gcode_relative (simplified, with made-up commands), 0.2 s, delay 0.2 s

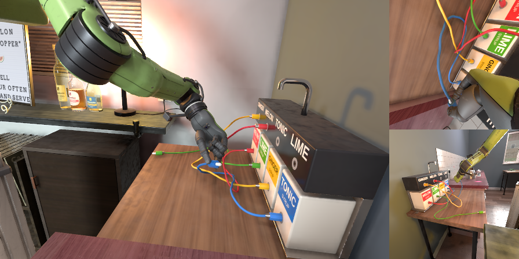R 194 -566 157, -79 -51 -35, 61 -53 -59, 4, tips 15 34 124, 15 62 125, 7 45 63, -10 43 56. Base. Camera -200 -742 393, 81 47 -34, 52 -85 5

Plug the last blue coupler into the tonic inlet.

G91 G1 X20.3 Y-11.5 Z12.9 A4.1 B8.5 C7.6 S0.0
M100 (thumb) -0.1 1.8 -0.9
M100 (index) 0.1 -1.2 -0.4
